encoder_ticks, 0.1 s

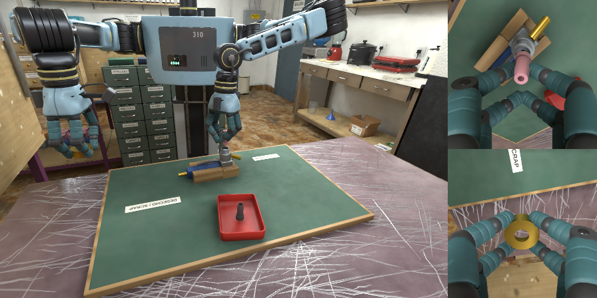R joints 97 32 -95 73 -84 91 -146, 568 -181 204, 0 -1 -100, 99 12 0, 15, tips 19 -16 130, 19 15 130, -19 14 130, -19 -15 129. L joints 112 43 -117 125 92 -67 -41, 389 118 145, 8 -5 -100, 50 87 0, 7, tips 18 11 129, 19 -12 130, -19 -4 127, -19 5 127. Torso joints 682. Base. Camera 1004 107 435, -88 2 -47, 2 100 1
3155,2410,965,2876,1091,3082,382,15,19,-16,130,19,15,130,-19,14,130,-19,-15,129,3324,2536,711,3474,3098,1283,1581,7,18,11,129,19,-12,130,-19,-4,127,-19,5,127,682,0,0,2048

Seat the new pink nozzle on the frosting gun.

3155,2410,965,2876,1091,3082,383,0,17,4,120,23,-23,103,-15,-19,110,-16,24,100,3329,2536,706,3474,3099,1282,1579,0,18,-19,109,19,33,90,-19,32,94,-19,-32,94,682,0,0,2048
